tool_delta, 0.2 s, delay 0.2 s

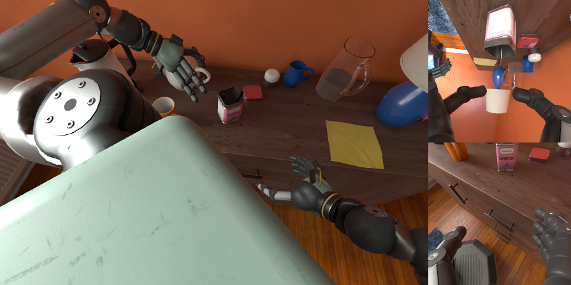R 184 526 186, -39 65 65, 86 0 51, 106, tips 0 -63 145, 23 61 147, 0 61 147, -23 61 147. L -31 419 481, 82 57 -3, 4 -1 100, 36, tips 0 28 129, 23 -101 131, 0 -26 131, -23 -100 131. Camera 633, 0 87 49, 100 0 0

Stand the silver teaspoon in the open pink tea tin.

done
